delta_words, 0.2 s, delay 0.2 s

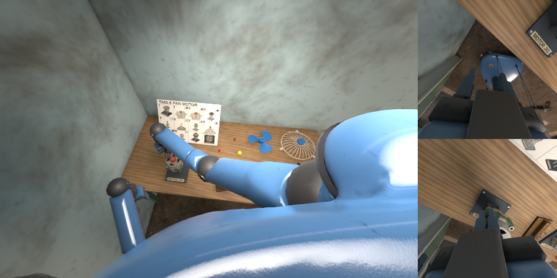R -238 797 408, -1 100 -1, 82 2 57, 8. L -342 808 152, 0 100 0, 93 0 37, 52. Base. Camera 1757, 0 84 54, 100 0 0

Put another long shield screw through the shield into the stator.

R right 1 up 7 tipaway 0 open 15 L right 0 B500500500
